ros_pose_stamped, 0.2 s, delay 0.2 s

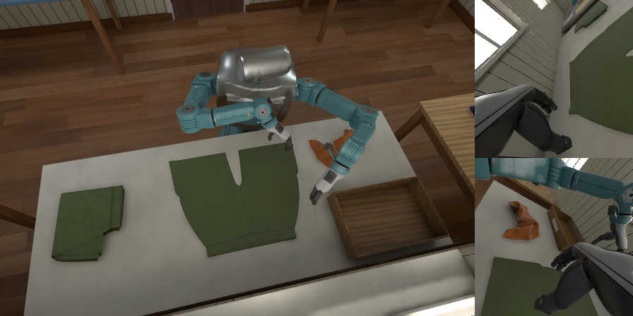R 411 110 174, 0 0 -100, 46 89 0, 66, tips 15 7 125, 21 87 126, 4 89 125. L 653 261 208, 14 8 -99, -75 66 -5, 59, tips 15 -11 125, 21 -83 126, 4 -87 125. Base. Camera 1019 -74 1208, -45 0 -89, -5 100 3
right_pose: {position: {x: 0.4106, y: 0.1098, z: 0.1736}, orientation: {x: 0.235, y: 0.972, z: -0.002, w: 0.001}}
right_gripper: {position: 0.0658}
right_thumb: {thumb_x: 0.0152, thumb_y: 0.0072, thumb_z: 0.1252}
right_index: {index_x: 0.0210, index_y: 0.0870, index_z: 0.1260}
right_middle: {middle_x: 0.0042, middle_y: 0.0890, middle_z: 0.1252}
left_pose: {position: {x: 0.6532, y: 0.2607, z: 0.2077}, orientation: {x: -0.413, y: 0.907, z: 0.006, w: 0.078}}
left_gripper: {position: 0.0589}
left_thumb: {thumb_x: 0.0154, thumb_y: -0.0114, thumb_z: 0.1249}
left_index: {index_x: 0.0210, index_y: -0.0834, index_z: 0.1259}
left_middle: {middle_x: 0.0043, middle_y: -0.0872, middle_z: 0.1247}
base: {forward: 0.0000, left: 0.0000, turn_left: 0.000}

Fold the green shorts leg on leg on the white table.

right_pose: {position: {x: 0.3838, y: 0.1388, z: 0.1312}, orientation: {x: 0.112, y: 0.994, z: 0.001, w: -0.003}}
right_gripper: {position: 0.0600}
right_thumb: {thumb_x: 0.0152, thumb_y: 0.0082, thumb_z: 0.1241}
right_index: {index_x: 0.0210, index_y: 0.0840, index_z: 0.1250}
right_middle: {middle_x: 0.0043, middle_y: 0.0840, middle_z: 0.1252}
left_pose: {position: {x: 0.7002, y: 0.2346, z: 0.1589}, orientation: {x: -0.335, y: 0.937, z: 0.007, w: 0.098}}
left_gripper: {position: 0.0605}
left_thumb: {thumb_x: 0.0155, thumb_y: -0.0099, thumb_z: 0.1243}
left_index: {index_x: 0.0210, index_y: -0.0849, index_z: 0.1259}
left_middle: {middle_x: 0.0044, middle_y: -0.0844, middle_z: 0.1257}
base: {forward: 0.0000, left: -0.0001, turn_left: 0.000}
